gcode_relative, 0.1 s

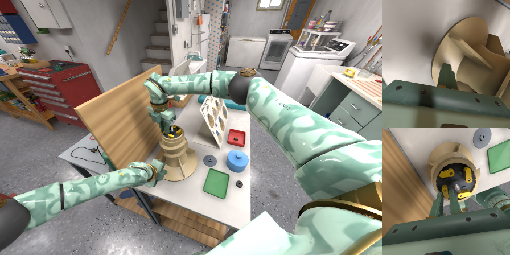R 561 -123 1062, 0 0 -100, -85 -53 0, 16. L 492 -69 851, 32 -49 -81, 45 -67 59, 0. Base. Head -26 41. Camera 118 -38 1454, 68 -34 -65, -44 -90 0

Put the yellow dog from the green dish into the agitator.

T1 G91 G1 X0.0 Y0.0 Z0.0 A0.0 B0.0 C0.0 S20.9
T2 G91 G1 X0.0 Y0.0 Z0.0 A0.0 B0.0 C0.0 S0.7
